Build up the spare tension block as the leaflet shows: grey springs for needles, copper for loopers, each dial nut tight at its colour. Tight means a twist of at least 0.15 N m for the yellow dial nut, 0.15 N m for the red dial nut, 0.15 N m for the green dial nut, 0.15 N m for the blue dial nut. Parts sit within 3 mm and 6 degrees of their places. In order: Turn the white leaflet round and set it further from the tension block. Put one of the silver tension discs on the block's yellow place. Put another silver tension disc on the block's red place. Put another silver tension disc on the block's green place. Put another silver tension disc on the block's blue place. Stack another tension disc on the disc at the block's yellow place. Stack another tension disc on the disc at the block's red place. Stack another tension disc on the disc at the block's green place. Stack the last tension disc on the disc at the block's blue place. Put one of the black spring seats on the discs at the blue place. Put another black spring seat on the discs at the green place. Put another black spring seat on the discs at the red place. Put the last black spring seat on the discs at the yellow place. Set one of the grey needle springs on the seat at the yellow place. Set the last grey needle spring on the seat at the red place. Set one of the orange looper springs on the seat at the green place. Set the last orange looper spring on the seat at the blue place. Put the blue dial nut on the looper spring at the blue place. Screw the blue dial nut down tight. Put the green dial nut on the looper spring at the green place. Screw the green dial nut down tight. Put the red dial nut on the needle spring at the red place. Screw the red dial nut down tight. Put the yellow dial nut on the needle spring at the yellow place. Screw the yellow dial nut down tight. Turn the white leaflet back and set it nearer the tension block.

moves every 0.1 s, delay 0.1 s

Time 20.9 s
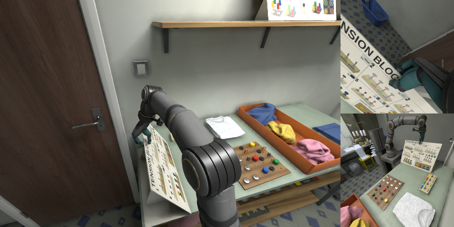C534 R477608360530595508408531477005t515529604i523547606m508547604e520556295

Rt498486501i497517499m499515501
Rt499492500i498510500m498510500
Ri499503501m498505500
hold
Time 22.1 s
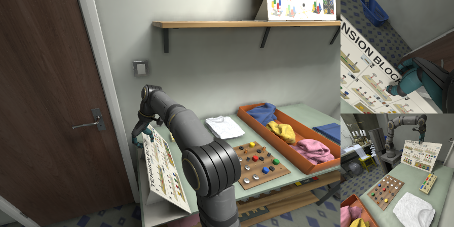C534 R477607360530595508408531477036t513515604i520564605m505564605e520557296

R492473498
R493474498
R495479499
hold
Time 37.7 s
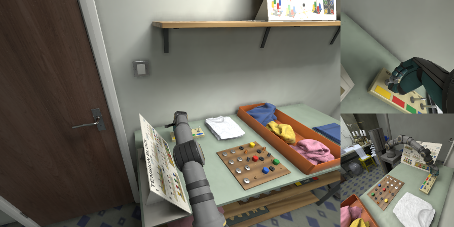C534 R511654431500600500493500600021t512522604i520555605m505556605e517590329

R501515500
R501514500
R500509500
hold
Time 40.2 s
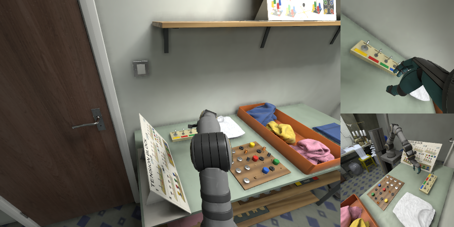C534 R547638407500600500513500599036t513515605i521564605m505563605e526565311

R557500455499510500500e517483475
R555500454499509500500
R554500453499509500500
R553500452499509500500
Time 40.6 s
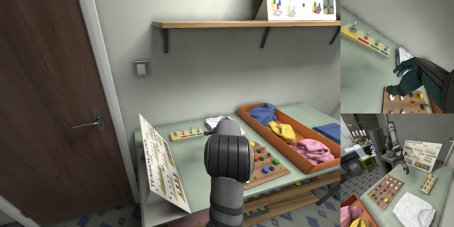C534 R565638392500600500523500597036t513515605i521564605m505563605e531559302

R553501451499509500500
R551503451499509500500
R546511455500509500500
R539520461500508500500
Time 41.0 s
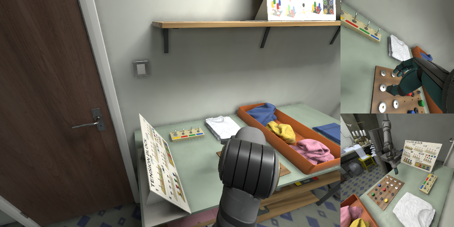C534 R580638377500600500532500595036t513515605i521564605m505563605e536555294

R529529472499507500500
R519533482499505500500
R510531491
R504525496
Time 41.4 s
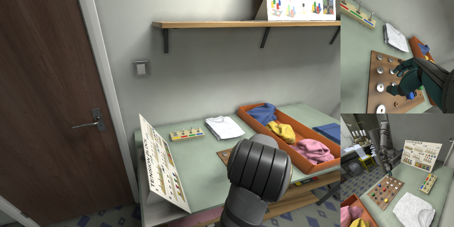C534 R591647366499600500540500592036t513515605i521564605m505563605e540555293

R501516498
hold
R500503500
hold
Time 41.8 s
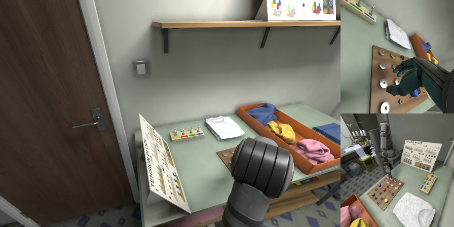C534 R592653365499600500540500591036t513515605i521564605m505563605e543557295

R500500501
hold
hold
hold
R500500501
hold
R499500501
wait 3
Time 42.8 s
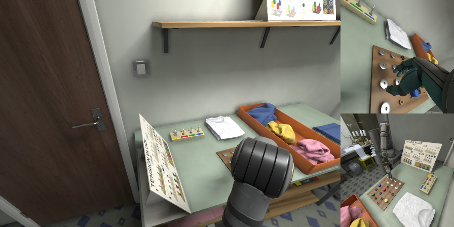C534 R592653366500600500540500591036t513515605i521564605m505563605e544557295

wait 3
R500509501
R499518501
R499524500
R499524500
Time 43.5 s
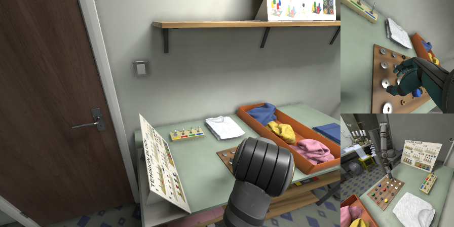C534 R592656366500600500540500592036t513515605i521564605m505563605e545557296

R500520500
R500517500
hold
hold
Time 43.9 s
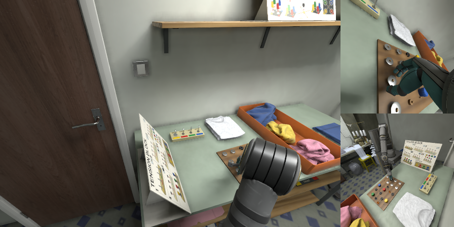C534 R591663366499600500540500591036t513515605i521564605m505563605e550559298

hold
hold
hold
Rt500506500i499494500m500495500
hold
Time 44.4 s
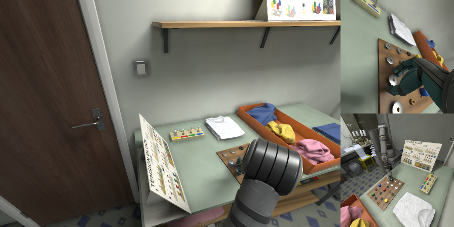C534 R591664366499600500540500591035t513515605i521564605m505563605e551560298

Rt500506500i500494500m500495500
Rt500505500i500495500m500495500
Rt500504499i500498499m500498499
Rt500508498i499497499m500497499
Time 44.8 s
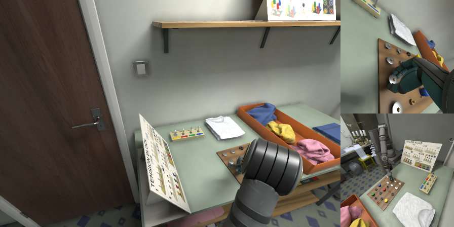C534 R591664366499600500540500591023t513521605i520557606m505557605e551560298

Rt501511497i499495499m500496499
Rm500496499
R500497500i499494498m500495498
R500491501t501510498
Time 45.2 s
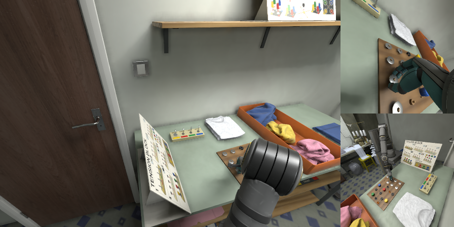C534 R591664366499600500540500591021t513523604i520557606m505557605e551560298

R499482501m500495498
R499473501
R497464503500498499500
R494455507500496500500
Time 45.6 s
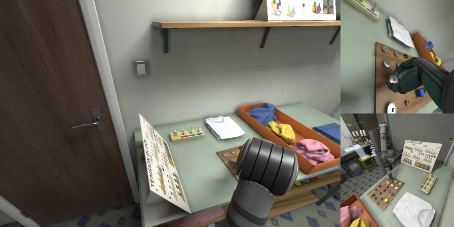C534 R591657366500600500540500592021t513523605i520556605m505557605e547558297

R486452516500494500500
R477454527500493500500
R468464538499492500500
R461477546499492500500
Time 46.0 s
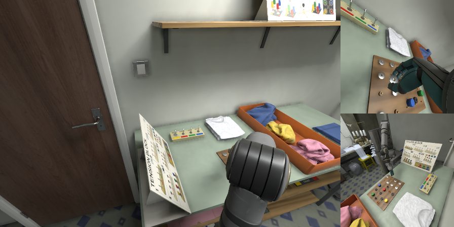C534 R586643372500600501534500594021t513523605i520556605m505557605e540555293

R456488550500491500500
R453495552500491500500
R452498552500491500500
R451499552500491500500
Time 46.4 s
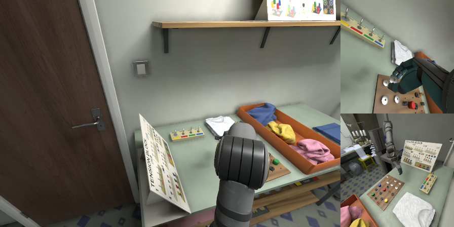C534 R573638388500600500524500597021t513523605i520556605m505557605e536557299

R450500551501491500500
R450500550501491500500
R449500549501492500500
R449500549501492500500e482527530
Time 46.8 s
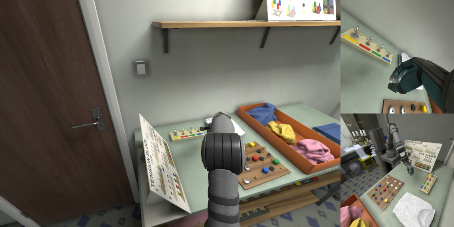C534 R557638405500600499514500599021t513523605i520556605m505557605e531563308

R448500548501491500500e482530531
R448500548501491500500
R450500546500491500500
R453500544500492500500
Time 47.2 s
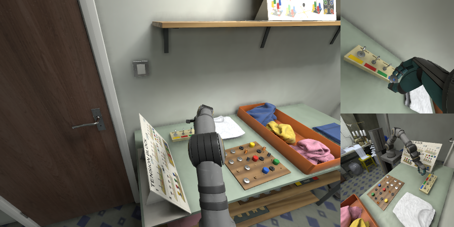C534 R540638421500600500505500600021t513523605i520556605m505557605e526572319

R460505537501493501500
R469512529501495501500
R479518519501496501500
R489520511
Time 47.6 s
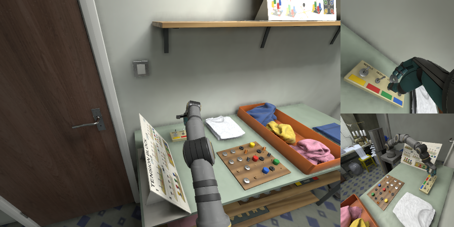C534 R527640433500600499497501600021t513523605i520556605m505557605e524586328

R495516505
R499510502
R500504501
hold
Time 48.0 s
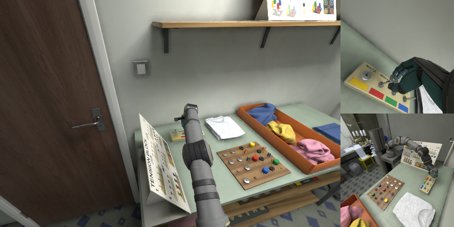C534 R525645435500600500496500600021t513523605i520556605m505557605e524592331

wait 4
R501499499
hold
hold
hold
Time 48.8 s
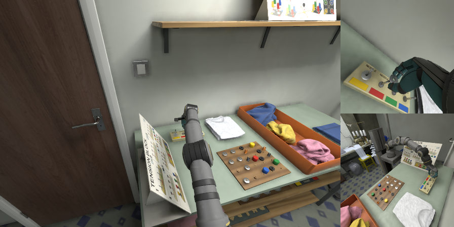C534 R525645435500600500496500600021t513523605i520556605m505557605e524592331

Rt501511497i500495500
hold
hold
hold
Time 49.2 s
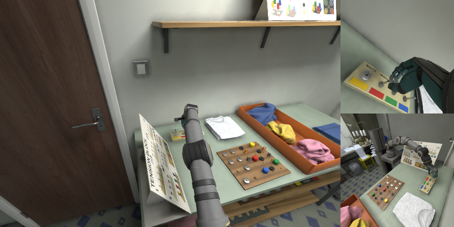C534 R525645435500600500496500600021t513523604i520557606m505557605e524591331

R500501500
R499503499
R499505499t500509497i499495498m500496499
R499505499
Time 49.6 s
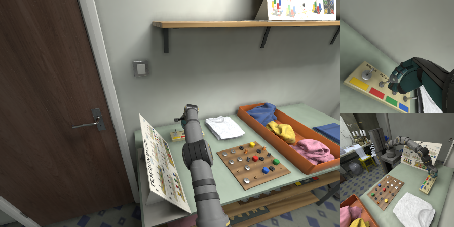C534 R525646434500600500496500600021t513523604i520557606m505557605e524592331

R500505500
R500504499t501510498
R500503499m500495499
R500502499
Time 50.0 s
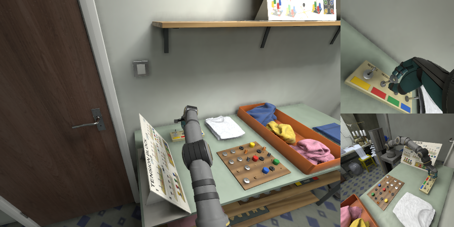C534 R525648434500600500496500600021t512523604i520556605m505557605e524592331

R500502500i499495499
Rt502510497m500495498
R501501501
R501501501
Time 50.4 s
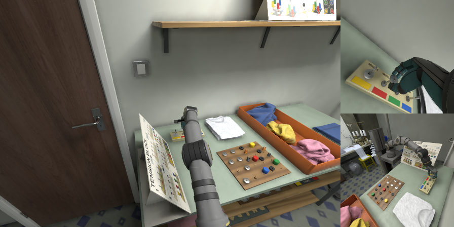C534 R525648434500600500496500600021t513523604i520557605m505557605e524592331

R501501501
R500502500
R500503500
R500505499
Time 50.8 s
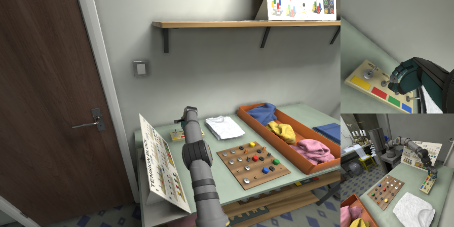C534 R525649434500600500496500600021t513523604i520557605m505557605e524592331

R500507499
R500508499
R500507500
R500505500
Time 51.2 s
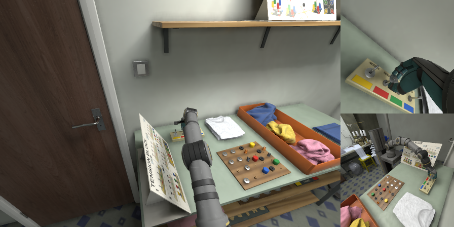C534 R525651434500600500496500600021t513523604i520557605m505557605e524592331

hold
R501501500
R501501500
R501501501
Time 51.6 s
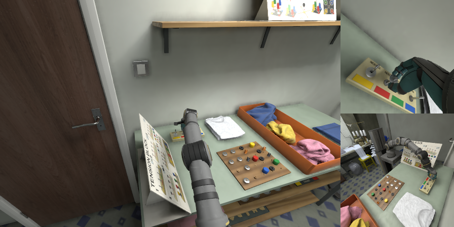C534 R525652434500600500496500600021t513523604i520557605m505557605e524593331

R500501501
R499500500
R500500499
R501500499
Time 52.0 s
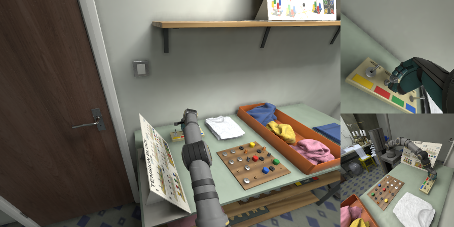C534 R525653434500600500496500600021t513523604i520557605m505557605e524593331

hold
R501502500
R500504500
R500507500
R500510500
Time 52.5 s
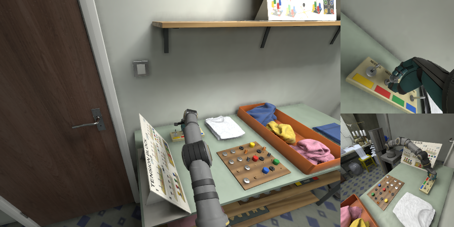C534 R525653434500600500496500600021t513523604i520557605m505557605e524593331

R500513500
R500514500
R501513500
R501509500
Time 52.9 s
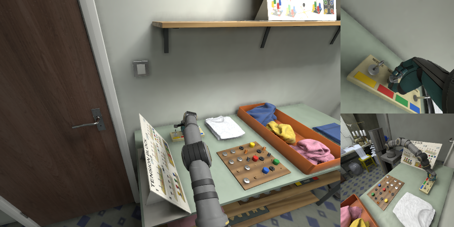C534 R525657434500600500496500600021t513523604i520557605m505557605e524595332

hold
hold
hold
hold
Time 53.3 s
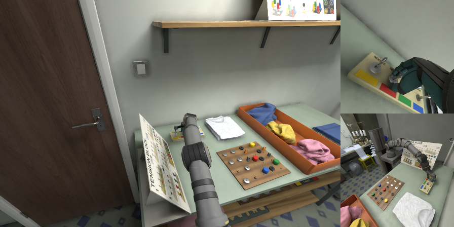C534 R525660434500600500496500600021t513523604i520557605m505557605e524596332

Rt500505499i499497499m500498499
R500499500500499500500t499500500i500499500m500499500
R500499500500498500500t500499500i500501500m500501500
R500497500500497500500t500499500i500502500m500502500
R500488500t500498500i500503500m500503500
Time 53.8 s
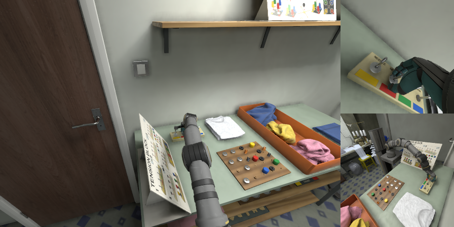C534 R525660434500600500495500600023t513521604i520557605m505557605e524596332

R500475500500499500500t500498500i500503500m500503500
R501462499500502500500t500495500i500505500m500504500
R504454496500504500500
R516454486500506500500t500496500
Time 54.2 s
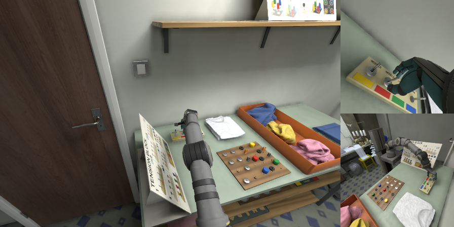C534 R525652434500600500494500600031t513518604i520562605m505562605e524593331

R530460475500508500500m500501500
R543472465500509500500
R550483459500509500500
R553492456499509500500
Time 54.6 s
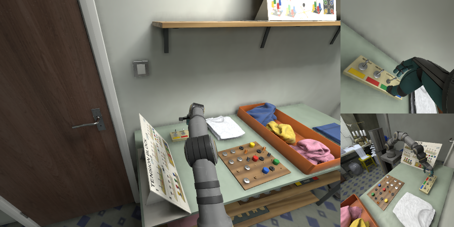C534 R535639426500600501503499600036t513515604i520564605m505563605e524581325

R554497455499509500500
R553499454499509500500
R553500454499509500500e511475473
R552500453499509500500
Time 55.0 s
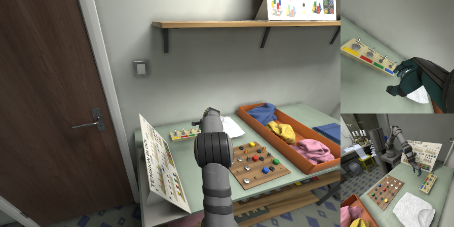C534 R552638412500600501513499599036t512515604i520564605m505563605e529568315

R551500452499510499500
R549500450499510500500
R546500448500510500500
R544500446500509500500
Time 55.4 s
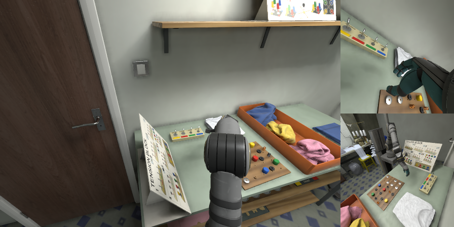C534 R568638395500600500524500597036t512515604i520564605m505563605e532561306

R543500445499509500500
R540500444499509500500
R538500442499509500500
R536501441499509500500
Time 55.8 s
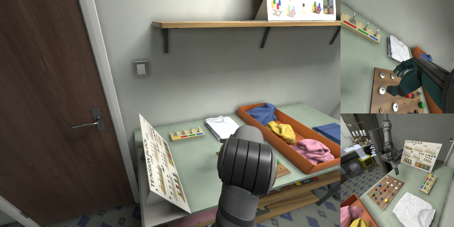C534 R582638377500600501534500594036t512515604i520564605m505563605e536556295

R535503442499509500500
R531512448499509500500
R526522456499508500500
R518530470499506500500
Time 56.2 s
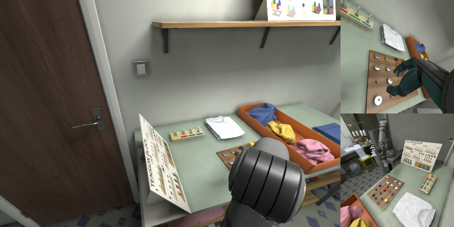C534 R592640359500600500543500590036t512515604i520564605m505563605e538553285

R511533481500505500500
R506530491
R503525495
R501516498
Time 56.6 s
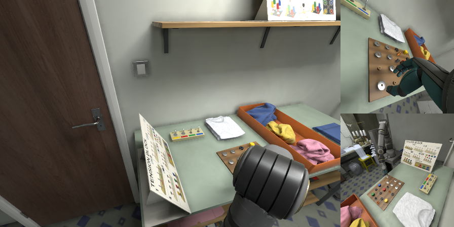C534 R596650352500600501548500588036t512515604i520564605m505563605e541553287

hold
hold
hold
hold
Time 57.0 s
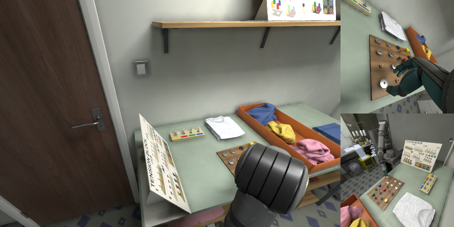C534 R596653352500600501548500588036t512515604i520564605m505563605e542554288

hold
hold
hold
R500500501
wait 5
R499509501
R498518501
R498524501
R499524501
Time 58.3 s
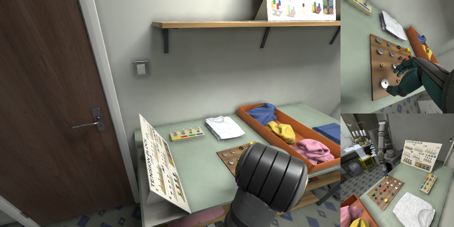C534 R596655352500600501548500588036t512515604i520564605m505563605e544555290

R499520501
R500516500
R500510500
hold
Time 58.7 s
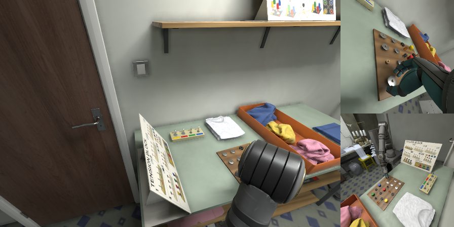C534 R596662352500600500548500588036t512515604i520564605m505563605e547557294

hold
hold
hold
Rt500505500i500495500m500495500
hold
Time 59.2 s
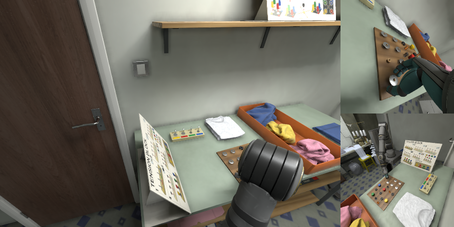C534 R596664352500600500548500588036t512515604i520564605m505563605e547557294

Rt500505500i500495500m500495500
Rt500504500i500495500m500495500
Rt500504500i500496500
Rt500499500i500499500m500499500
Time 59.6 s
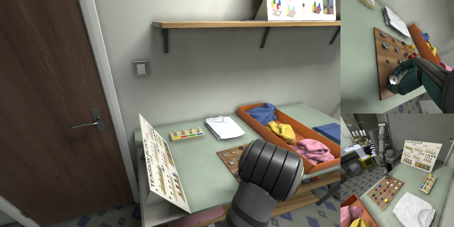C534 R596664352500600501548500588025t513520604i520558605m505558605e547557294

Rt500504499i499498499m500499499
Rt501508498i499497499m500497498
Rt501511497i499496498m500496498
Ri500496499
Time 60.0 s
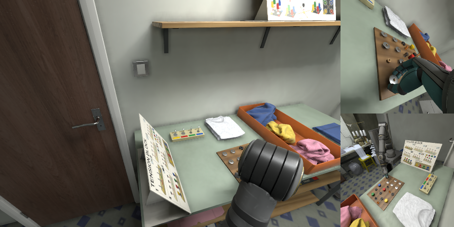C534 R596664352500600501548500588022t513521604i520556605m505556605e547557294

R500496501i500495499m500495499
R500490501t500509498
R499481501i499494499
R499472501
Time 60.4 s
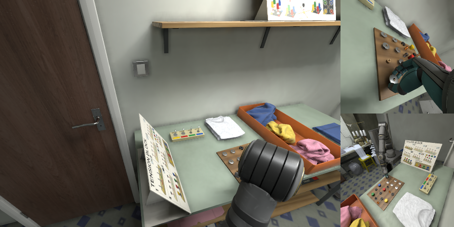C534 R596663352500600500548500588021t513523604i521556605m505556605e547557294

R497462504500497500500
R494454510500495500500
R486452520499492500500
R477457532499491500500
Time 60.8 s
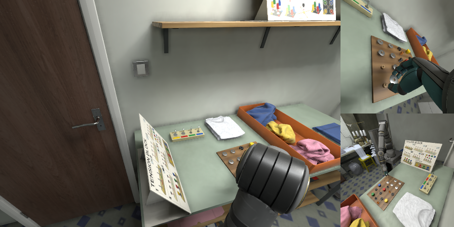C534 R595652353500600501545499589021t512522604i520555605m505556605e542554288

R469466544499490500500
R464478552499490500500
R460488557500489500500
R457495558500489500500
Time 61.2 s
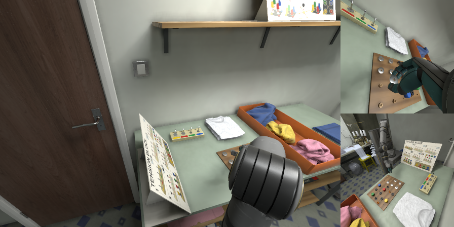C534 R586639366500600500536500593021t512522604i520555605m505556605e538553287

R454498557500489500500
R452500554500489500500
R449500552501489500500
R446500549501489500500
